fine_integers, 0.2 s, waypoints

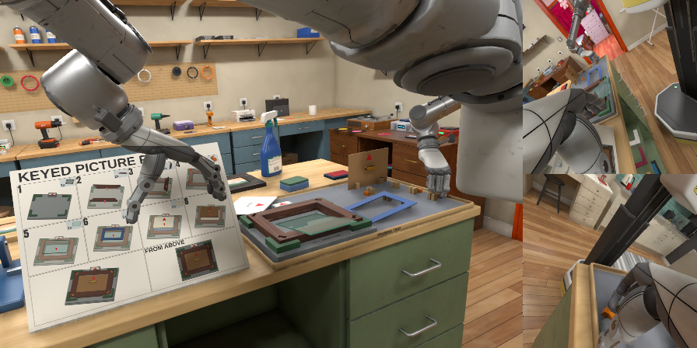R 385 -475 873, 0 0 -100, -68 73 0, 8, tips 17 33 123, 18 68 123, 6 47 81, -11 43 71. L 446 364 1068, 0 0 -100, 5 100 0, 104, tips 7 24 126, 25 -126 126, 7 -127 126, -11 -127 123. Base. Camera -61 605 1266, 74 -61 -26, -65 -76 -7
38478,-47530,87271,-11499,29209,0,813,1678,3321,12261,1830,6845,12346,649,4663,8055,-1077,4340,7148,44636,36419,106831,-805,-31399,-49,10370,714,2389,12616,2490,-12640,12640,677,-12703,12638,-1150,-12718,12251,0,0,0

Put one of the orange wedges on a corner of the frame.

38503,-47558,87259,-11691,29117,-3,31,1782,3891,12205,1830,6346,12345,641,4670,8072,-1078,4329,7177,44674,36420,106818,-650,-31380,28,10329,715,2481,12616,2542,-12645,12562,676,-12687,12642,-1144,-12804,12229,-1,2,13
